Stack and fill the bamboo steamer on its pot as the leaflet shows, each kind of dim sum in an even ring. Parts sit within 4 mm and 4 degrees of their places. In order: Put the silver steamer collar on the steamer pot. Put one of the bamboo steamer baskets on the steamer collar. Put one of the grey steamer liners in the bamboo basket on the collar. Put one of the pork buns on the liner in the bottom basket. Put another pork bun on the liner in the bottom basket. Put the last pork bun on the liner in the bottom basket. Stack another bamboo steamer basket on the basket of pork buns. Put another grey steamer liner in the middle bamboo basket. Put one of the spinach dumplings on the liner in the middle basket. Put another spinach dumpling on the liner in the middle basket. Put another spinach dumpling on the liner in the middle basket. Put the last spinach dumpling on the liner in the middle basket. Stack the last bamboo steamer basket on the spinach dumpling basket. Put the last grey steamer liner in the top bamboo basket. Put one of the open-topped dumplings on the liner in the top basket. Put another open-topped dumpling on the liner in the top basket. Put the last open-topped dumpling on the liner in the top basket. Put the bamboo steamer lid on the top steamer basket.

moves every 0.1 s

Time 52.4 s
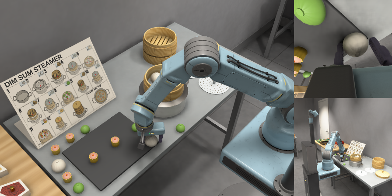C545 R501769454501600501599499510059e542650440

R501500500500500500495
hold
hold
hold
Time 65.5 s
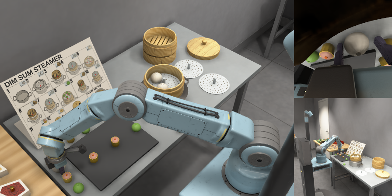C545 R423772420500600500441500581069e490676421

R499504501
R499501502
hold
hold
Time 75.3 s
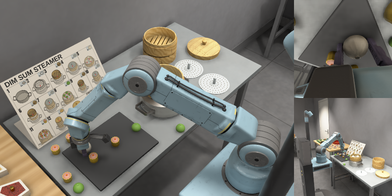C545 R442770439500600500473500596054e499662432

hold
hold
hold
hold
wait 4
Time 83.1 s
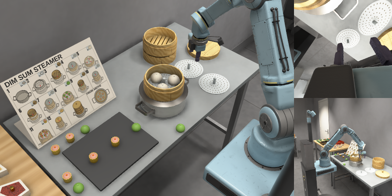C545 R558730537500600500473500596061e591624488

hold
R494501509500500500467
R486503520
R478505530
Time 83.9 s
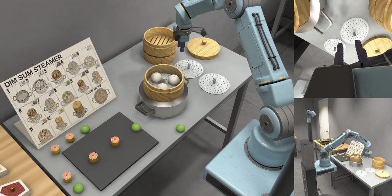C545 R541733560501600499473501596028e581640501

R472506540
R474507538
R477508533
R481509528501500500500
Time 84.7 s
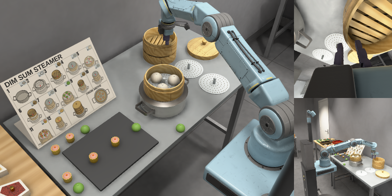C545 R526739581501600500473500596028e568672513

R499501502
hold
hold
R500500500
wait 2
R498508499
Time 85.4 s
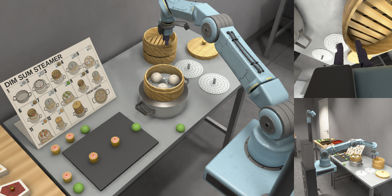C545 R525739582500600500473500596028e568673514

R497516497
R497522498
R499522499
R500519500
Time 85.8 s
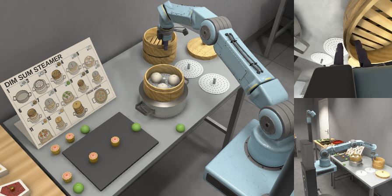C545 R524748581501600500472500596028e567677514

R500514500
R500511500
R500508500500500500489
R500504501
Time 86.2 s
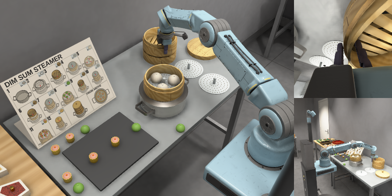C545 R524753581501600500473500596026e567680515

R500500502
hold
hold
hold
R500500500500500500483
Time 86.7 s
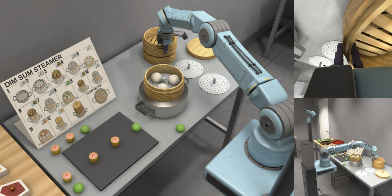C545 R524753581501600500472500596017e566680515

hold
hold
hold
hold
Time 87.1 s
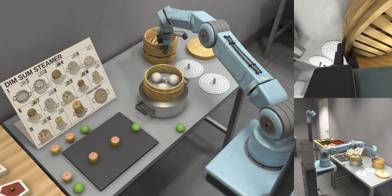C545 R524753581501600500472500596010e566681515

hold
R500495501
R500487501
R499476497500501500500
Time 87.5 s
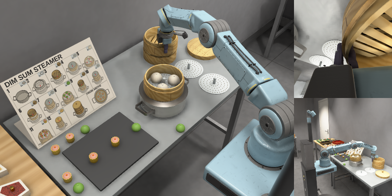C545 R524751581501600500473501596010e567680515

R498465490
R497464480501503500500
R496470468501505500500
R495477460500505500500
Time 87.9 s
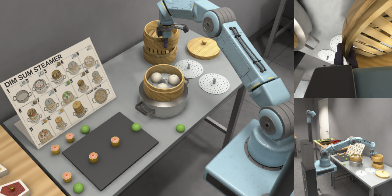C545 R524737573501600500477500597010e568662509

R495479454500505500500
R495479451501506500500
R494478449501507500500
R494480450500507500500
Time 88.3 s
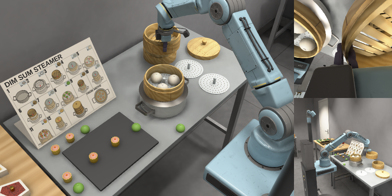C545 R522728552501600500487500599010e569641496

R495485450500506500500
R494488448500507500500
R494491448500507500500
R494493447500507500500
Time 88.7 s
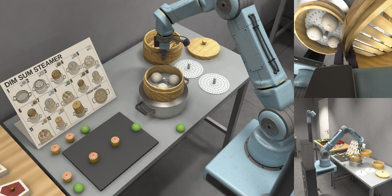C545 R520723529500600500497500600010e569628482

R495493447500507500500
R495494446500507500500
R495498449500506499500
R495502454500506499500
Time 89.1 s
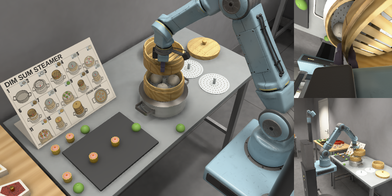C545 R519721509500600500507500600010e569620469

R496507464500505500500
R498510475500503500500
R499508486
R499503494
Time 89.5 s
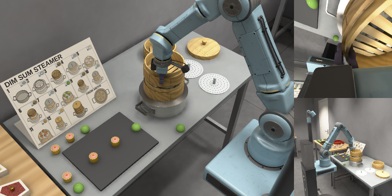C545 R517725494501600499513501599009e567618464

R500500498501501500500
hold
hold
hold
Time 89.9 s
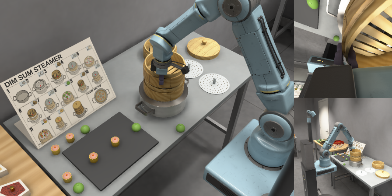C545 R517725494501600500514500599009e567618463

R502503501501497500500
R504507501501496500500
R503510501501497500500
R501510500
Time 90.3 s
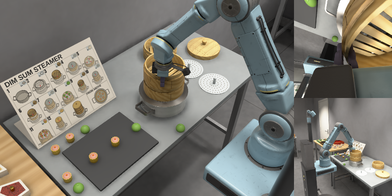C545 R518729494500600500510500600009e567619465

R500508500
R501505500
R501502500
R500502501500500500514
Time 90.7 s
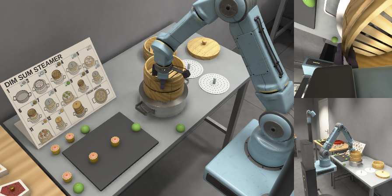C545 R519731494500600500510500600009e566620466

hold
hold
hold
hold
R500499499
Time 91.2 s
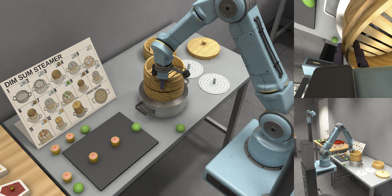C545 R519731494500600500510500600024e565620466

R500497498
R500488498
R500476499
R501463501
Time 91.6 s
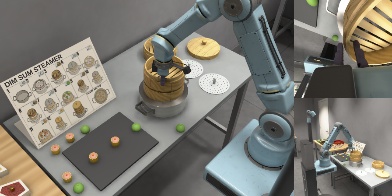C545 R519724493501600500510500600024e568618464

R502455503500501500506
R510458508500503500500
R519469514500505500500
R528484521500508499500
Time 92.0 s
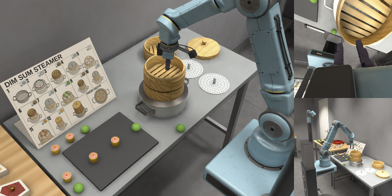C545 R523709497500600501514499599030e577612458

R534496526500510499500
R537508528499511500500
R539515529500511500500
R541518530500511500500
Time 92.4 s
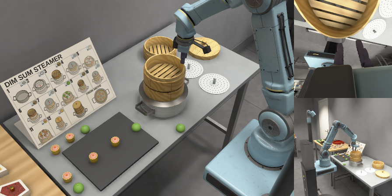C545 R541712511501600500532500595030e583611462

R539519528500511500500
R538522528500511500500
R535526525500510500500
R532531523501509500500
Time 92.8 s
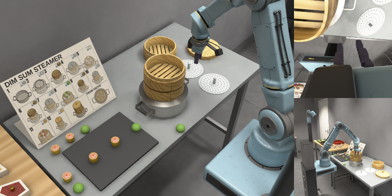C545 R556722522500600500546500589030e586614471

R530536522501508500500
R530539522500508499500
R530539522500509500500
R529538521500509500500
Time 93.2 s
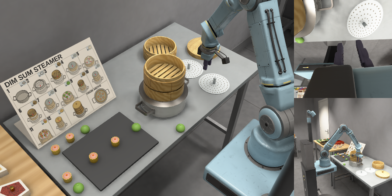C545 R567736531501600500556500583030e586622484

R530538521500509500500
R528537521501508500500
R528536520501508500500
R523530516500507500500
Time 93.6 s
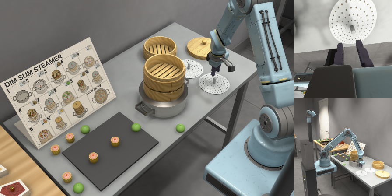C545 R581755541501600500567500574030e590633498

R516520512500504500500
R510512507501502500500
R505506503501501500500
R502502501500501500500
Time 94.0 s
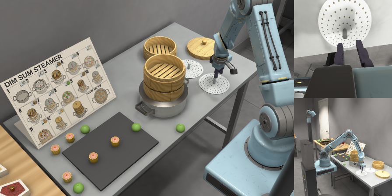C545 R585759544501600500569500572030e592638503

R501501501
hold
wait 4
R499500499
hold
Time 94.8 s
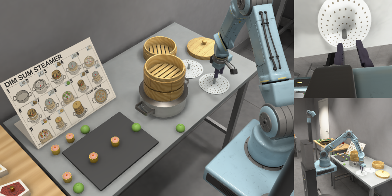C545 R585759544501600500569500572030e592639504

hold
hold
R496508502
R492517504500501500500
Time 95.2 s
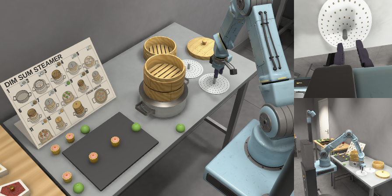C545 R585760544501600500569500572030e592640504

R494522504
R498521501
R500516500
R500511500500500500488
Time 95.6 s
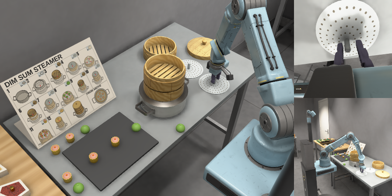C545 R583769545501600500570500572030e590646509

R501505501
R502502501
R501500501
hold
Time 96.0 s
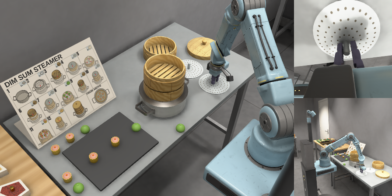C545 R583771545501600500570500572018e590647510

R500499500500500500490
R500499500
R500500500
hold
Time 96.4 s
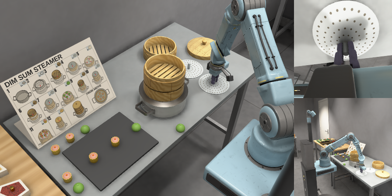C545 R583770545501600500570500572012e590647510

R500498500500500500495
R500491500
R499482500
R495470498
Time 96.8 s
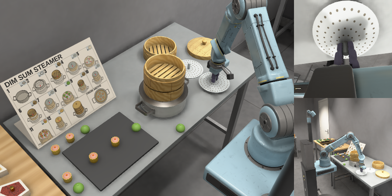C545 R583768545501600500570500572011e591645508

R490458496
R485453493
R482452492
R480453491
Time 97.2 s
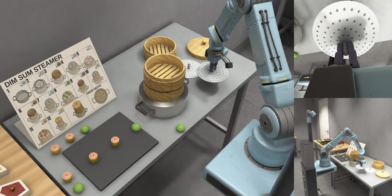C545 R578750543501600500570500571011e589631496

R480453491
R481453492
R481452492
R480456491
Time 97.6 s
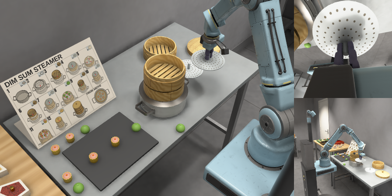C545 R569729539501600500570500571011e588620482

R477460490
R470471487
R462481483
R457490480
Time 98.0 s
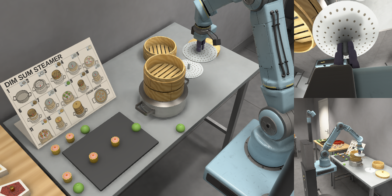C545 R556713532501600500570500571011e585616473

R455493479
R453495478
R453496478
R454498478
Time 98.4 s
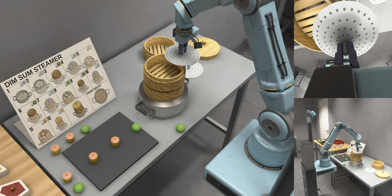C545 R538711524501600500570500571011e577616468

R457502480
R467507485
R477510489
R487508493
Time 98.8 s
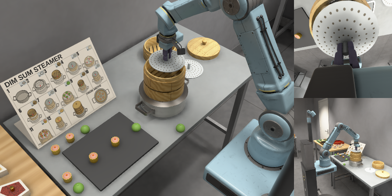C545 R521713516501600500570500571011e569619467

R493505497
R497501499
R499500499
hold
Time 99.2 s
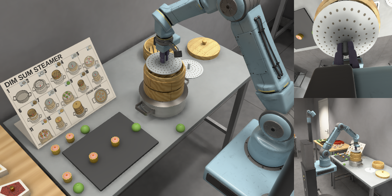C545 R519714514501600500570500571011e568620467

hold
R502509500
R503520500
R503527500
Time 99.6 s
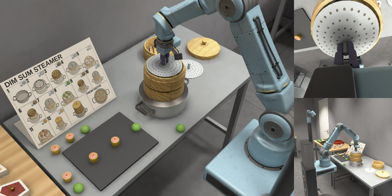C545 R520718514501600500570500571011e567621468

R501527500
R500522499
R500516499
R500510500
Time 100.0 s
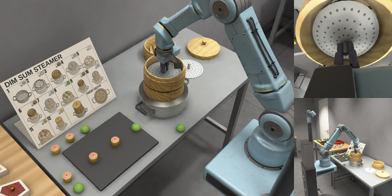C545 R520728514501600500570500571011e563624471

R500508500
R500505500
R501502500500500500513
hold
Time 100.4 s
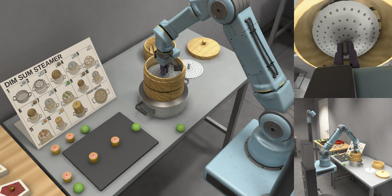C545 R520730514501600500570500572012e563625472

R500500500
hold
hold
R499499499
R499497499
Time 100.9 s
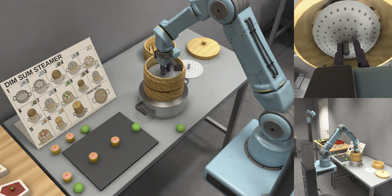C545 R520730514501600500570500572025e563625472

R499487499
R499475499
R500461498
R502455496500500500530
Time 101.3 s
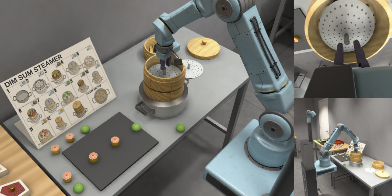C545 R520720514501600500570500572025e566621468

R506459485
R509469474
R512487465
R514502460
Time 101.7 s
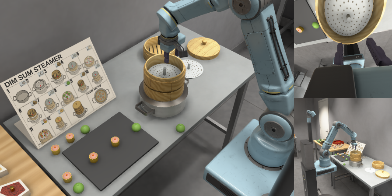C545 R524707503500600500570500571055e574613458

R515515457
R516523455
R515527458
R514530461
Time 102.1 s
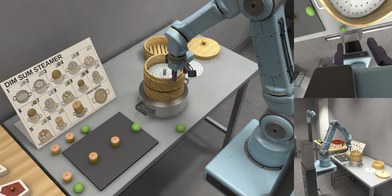C545 R531716485500600500570500571055e578609450

R510537470
R508545478
R506551482499499500500
R506551483
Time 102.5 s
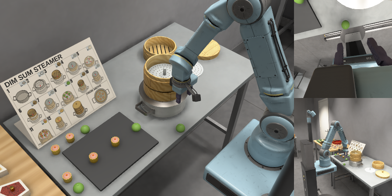C545 R535735474501600499570500572055e569614453

R506550486500500500500
R506550487
R504542490
R503533492
